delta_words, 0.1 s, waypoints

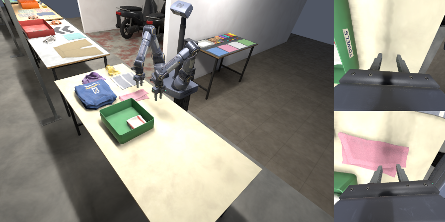R -186 938 1461, -1 100 0, 58 0 81, 40. L -4 919 1251, 0 100 0, 75 0 66, 41. Base. Camera 1045, 5 64 76, 100 -8 0

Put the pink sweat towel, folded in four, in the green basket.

R right 10 down 6 away 3 cw 4 L left 1 near 2 cw 1 B500500500
